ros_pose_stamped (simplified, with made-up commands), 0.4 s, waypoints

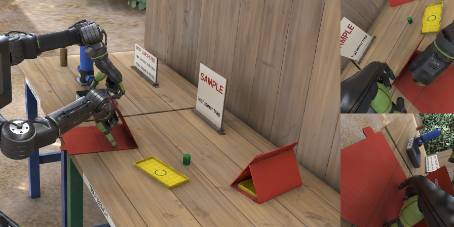R 458 165 16, 35 25 -90, -58 82 0, 58, tips 15 -3 124, 15 96 125, 6 44 74, -9 40 65, -21 39 59. L 407 228 135, -25 -6 -97, -94 -23 26, 29, tips 17 -17 107, 16 -78 107, 6 -44 74, -10 -40 66, -21 -39 59. Base. Camera 1054 -1340 823, -23 89 -40, 96 28 7
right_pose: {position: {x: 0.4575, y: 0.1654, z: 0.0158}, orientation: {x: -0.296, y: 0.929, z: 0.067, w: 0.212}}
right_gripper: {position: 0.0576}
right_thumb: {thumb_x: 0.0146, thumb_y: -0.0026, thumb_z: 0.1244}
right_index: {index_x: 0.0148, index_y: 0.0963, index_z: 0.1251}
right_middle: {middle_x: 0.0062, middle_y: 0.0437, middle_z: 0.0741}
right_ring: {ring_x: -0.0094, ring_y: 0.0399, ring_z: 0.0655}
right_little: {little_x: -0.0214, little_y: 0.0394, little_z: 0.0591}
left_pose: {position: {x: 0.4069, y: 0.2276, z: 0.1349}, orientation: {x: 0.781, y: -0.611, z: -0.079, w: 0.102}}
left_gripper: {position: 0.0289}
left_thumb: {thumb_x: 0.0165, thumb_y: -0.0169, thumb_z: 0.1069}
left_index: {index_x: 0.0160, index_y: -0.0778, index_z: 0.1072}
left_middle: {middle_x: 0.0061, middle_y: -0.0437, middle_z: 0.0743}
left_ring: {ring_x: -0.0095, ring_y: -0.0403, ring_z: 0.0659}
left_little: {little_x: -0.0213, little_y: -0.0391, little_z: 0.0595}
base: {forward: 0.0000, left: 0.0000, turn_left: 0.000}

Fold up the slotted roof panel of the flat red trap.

right_pose: {position: {x: 0.4584, y: 0.1648, z: 0.0083}, orientation: {x: -0.295, y: 0.930, z: 0.064, w: 0.209}}
right_gripper: {position: 0.0424}
right_thumb: {thumb_x: 0.0196, thumb_y: 0.0023, thumb_z: 0.1253}
right_index: {index_x: 0.0168, index_y: 0.0913, index_z: 0.1261}
right_middle: {middle_x: 0.0062, middle_y: 0.0437, middle_z: 0.0740}
right_ring: {ring_x: -0.0095, ring_y: 0.0404, ring_z: 0.0651}
right_little: {little_x: -0.0213, little_y: 0.0394, little_z: 0.0592}
left_pose: {position: {x: 0.4550, y: 0.2622, z: 0.1456}, orientation: {x: 0.781, y: -0.611, z: -0.079, w: 0.103}}
left_gripper: {position: 0.0285}
left_thumb: {thumb_x: 0.0164, thumb_y: -0.0169, thumb_z: 0.1069}
left_index: {index_x: 0.0159, index_y: -0.0771, index_z: 0.1070}
left_middle: {middle_x: 0.0061, middle_y: -0.0437, middle_z: 0.0744}
left_ring: {ring_x: -0.0096, ring_y: -0.0404, ring_z: 0.0660}
left_little: {little_x: -0.0211, little_y: -0.0394, little_z: 0.0597}
base: {forward: 0.0002, left: -0.0002, turn_left: 0.000}
